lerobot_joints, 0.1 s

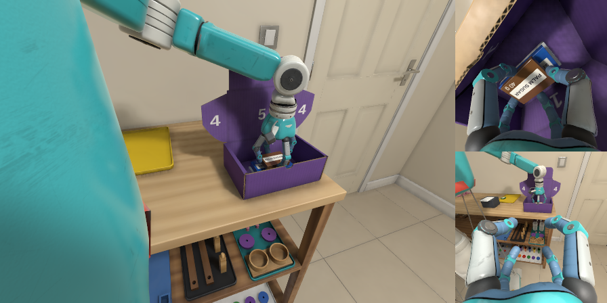R joints 0 40 -8 113 115 -66 63, 343 -182 205, 10 98 -15, 68 -18 -71, 60, tips 0 -37 123, 36 0 123, 0 36 123, -37 0 123. L joints 52 62 -70 91 72 -73 28, 463 376 56, 2 8 -100, -97 23 0, 64, tips 0 38 123, 37 0 123, 0 -40 123, -23 0 120. Torso joints 581. Base. Head 57 31. Camera 124 76 338, 46 72 -52, 84 -54 0
{"right_j1.pos": -0.1, "right_j2.pos": 40.0, "right_j3.pos": -8.5, "right_j4.pos": 113.5, "right_j5.pos": 115.3, "right_j6.pos": -65.6, "right_j7.pos": 63.5, "right_grip.pos": 47, "right_thumb_x.pos": 0.0, "right_thumb_y.pos": -36.7, "right_thumb_z.pos": 123.3, "right_index_x.pos": 36.2, "right_index_y.pos": 0.0, "right_index_z.pos": 123.1, "right_middle_x.pos": 0.0, "right_middle_y.pos": 36.4, "right_middle_z.pos": 123.1, "right_ring_x.pos": -36.5, "right_ring_y.pos": 0.0, "right_ring_z.pos": 123.0, "left_j1.pos": 52.1, "left_j2.pos": 61.5, "left_j3.pos": -70.0, "left_j4.pos": 90.7, "left_j5.pos": 72.0, "left_j6.pos": -73.1, "left_j7.pos": 28.4, "left_grip.pos": 51, "left_thumb_x.pos": 0.0, "left_thumb_y.pos": 38.1, "left_thumb_z.pos": 123.2, "left_index_x.pos": 37.2, "left_index_y.pos": 0.0, "left_index_z.pos": 122.7, "left_middle_x.pos": 0.0, "left_middle_y.pos": -39.7, "left_middle_z.pos": 123.2, "left_ring_x.pos": -23.1, "left_ring_y.pos": 0.0, "left_ring_z.pos": 120.2, "t1.pos": 581.0, "forward.pos": 0.0, "left.pos": 0.0, "turn_left.pos": 0.0, "pan.pos": 57.4, "tilt.pos": 31.5}

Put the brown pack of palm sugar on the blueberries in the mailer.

{"right_j1.pos": -0.1, "right_j2.pos": 40.1, "right_j3.pos": -8.5, "right_j4.pos": 113.5, "right_j5.pos": 115.3, "right_j6.pos": -65.6, "right_j7.pos": 63.5, "right_grip.pos": 48, "right_thumb_x.pos": 0.0, "right_thumb_y.pos": -37.0, "right_thumb_z.pos": 123.3, "right_index_x.pos": 36.6, "right_index_y.pos": 0.0, "right_index_z.pos": 123.2, "right_middle_x.pos": 0.0, "right_middle_y.pos": 36.8, "right_middle_z.pos": 123.1, "right_ring_x.pos": -36.3, "right_ring_y.pos": 0.0, "right_ring_z.pos": 123.1, "left_j1.pos": 51.0, "left_j2.pos": 60.5, "left_j3.pos": -70.4, "left_j4.pos": 89.2, "left_j5.pos": 71.0, "left_j6.pos": -71.6, "left_j7.pos": 28.0, "left_grip.pos": 40, "left_thumb_x.pos": 0.0, "left_thumb_y.pos": 26.7, "left_thumb_z.pos": 120.4, "left_index_x.pos": 24.2, "left_index_y.pos": -1.0, "left_index_z.pos": 120.7, "left_middle_x.pos": -1.0, "left_middle_y.pos": -23.7, "left_middle_z.pos": 120.1, "left_ring_x.pos": -21.1, "left_ring_y.pos": -1.0, "left_ring_z.pos": 119.2, "t1.pos": 581.0, "forward.pos": -0.1, "left.pos": 0.0, "turn_left.pos": 0.0, "pan.pos": 57.2, "tilt.pos": 31.5}
